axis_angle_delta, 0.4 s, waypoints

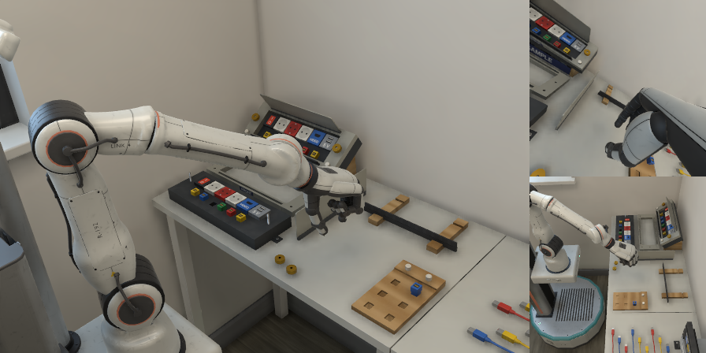R 541 -118 126, 11 -1 -99, 99 -13 11, 22, tips 21 36 177, 21 96 178, 9 62 105, -14 57 94, -30 56 85. Base. Camera -303 -835 929, 57 64 -52, 71 -70 -8

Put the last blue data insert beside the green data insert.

position: 1.6 -13.9 -1.1; rotation: -0.08 0.29 0.95 4.9; gripper: 2.2; thumb: 0.0 0.0 0.0; index: -0.1 0.0 0.0; middle: 0.0 0.0 0.0; ring: 0.0 0.0 0.0; little: 0.0 0.0 0.1
base: 0.0 0.0 0.0
